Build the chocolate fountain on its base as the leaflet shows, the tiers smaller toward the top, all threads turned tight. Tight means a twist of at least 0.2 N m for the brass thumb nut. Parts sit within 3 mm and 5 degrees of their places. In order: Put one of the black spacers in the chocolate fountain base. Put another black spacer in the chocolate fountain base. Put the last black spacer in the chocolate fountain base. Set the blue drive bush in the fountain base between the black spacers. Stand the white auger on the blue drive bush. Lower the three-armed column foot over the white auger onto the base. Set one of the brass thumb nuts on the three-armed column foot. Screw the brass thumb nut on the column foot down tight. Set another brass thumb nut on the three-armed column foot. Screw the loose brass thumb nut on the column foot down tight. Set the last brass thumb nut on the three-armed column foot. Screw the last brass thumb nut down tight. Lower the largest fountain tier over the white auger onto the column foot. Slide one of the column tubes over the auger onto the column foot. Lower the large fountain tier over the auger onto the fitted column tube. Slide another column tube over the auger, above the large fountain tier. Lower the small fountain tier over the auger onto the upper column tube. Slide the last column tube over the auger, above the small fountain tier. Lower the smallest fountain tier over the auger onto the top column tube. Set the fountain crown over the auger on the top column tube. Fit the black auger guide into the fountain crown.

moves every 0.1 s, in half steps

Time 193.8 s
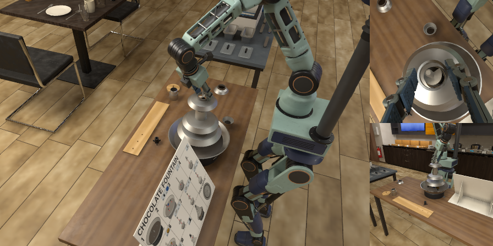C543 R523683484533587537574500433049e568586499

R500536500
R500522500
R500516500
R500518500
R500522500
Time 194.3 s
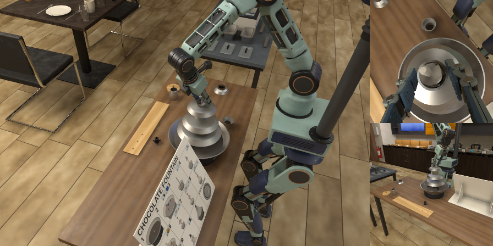C543 R523691484533587536574500433049e565588500

R500524500
R500522500
R500512500
hold
hold
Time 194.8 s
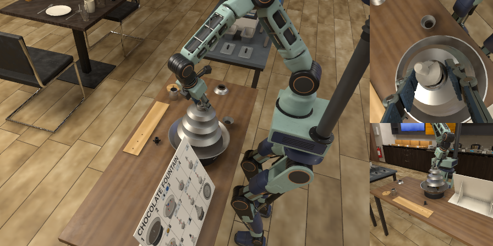C543 R523695484533587536574500433049e563590500

R500500500500498500519
hold
hold
hold
R499498498
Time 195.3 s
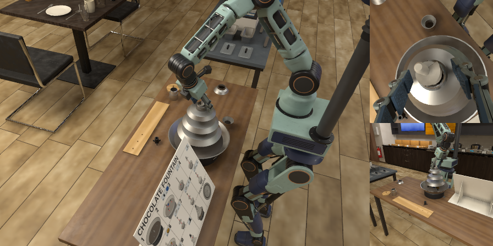C543 R523695484533587537575500433068e563590500

R488492486
R475482474
R456472464
R439468465e464528483
R433478489498500501500e465532493
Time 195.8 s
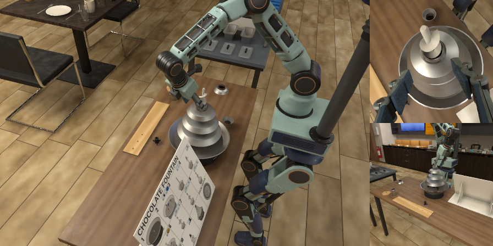C543 R512689476533587536575500433068e558594496

R437492522e475528505
R443506557497500503500e484522521
R450518580497500505500e493516535
R459526593497500505500e501514544
R470530597495500504500
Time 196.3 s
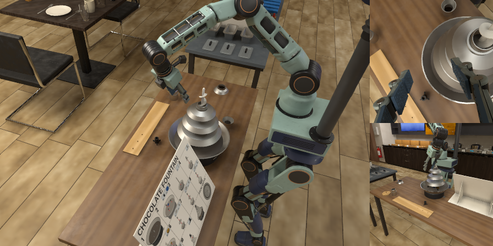C543 R498693495531589533574500433068e553600503

R475534597495500504500
R478536598497500505500
R482538597497500505500
R485540597497500505500
R487540595497500505500e508524549
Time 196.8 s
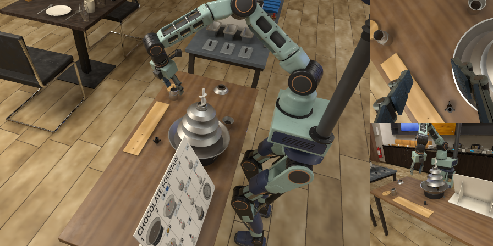C543 R494702520528591530574500433068e554605515

R487542595497498505500
R488542594494498505500
R491542594495500504500
R492546596497500505500
R491548594497500505500
